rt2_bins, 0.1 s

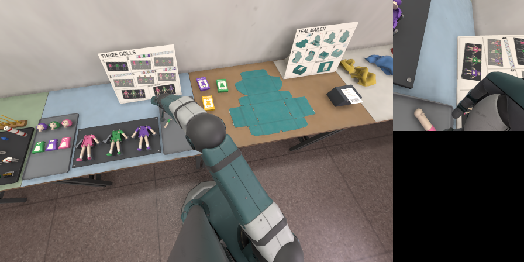R 109 741 875, 37 17 -92, -42 91 -1, 10, tips 15 29 125, 15 64 126, 6 44 74. Base. Head 53 66. Camera -24 221 1601, 24 33 -91, 80 -60 0

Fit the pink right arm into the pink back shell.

0 128 128 118 128 128 128 225 128 128 128 128 128 128 128 128 128 128 128 128 128 128
